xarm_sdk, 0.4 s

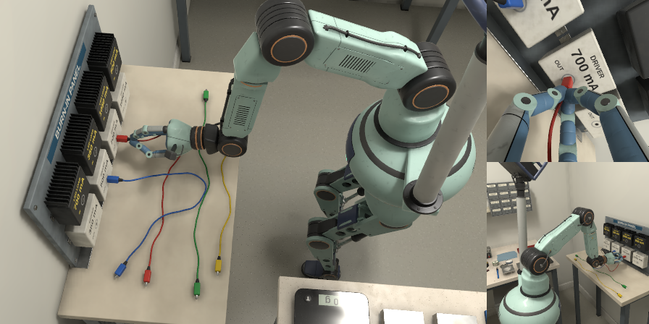R 620 203 84, 98 16 -15, 22 -84 50, 0, tips 0 -9 147, 2 0 143, -6 3 148. Base. Camera 234 813 1147, 9 -50 -86, -97 -23 4
arm.set_servo_cartesian([620.3, 202.6, 84.4, 107.2, -58.6, 84.4])
arm.set_gripper_position(0)
arm.move_thumb(0.0, -8.8, 147.3)
arm.move_index(2.2, -0.1, 143.2)
arm.move_middle(-6.0, 3.4, 147.9)
base.move(0.0, 0.0, 0.0)

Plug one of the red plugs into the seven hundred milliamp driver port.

arm.set_servo_cartesian([622.6, 202.9, 85.3, 106.6, -58.8, 84.9])
arm.set_gripper_position(138)
arm.move_thumb(0.0, -20.4, 146.4)
arm.move_index(16.5, 9.5, 146.5)
arm.move_middle(-17.9, 10.0, 146.1)
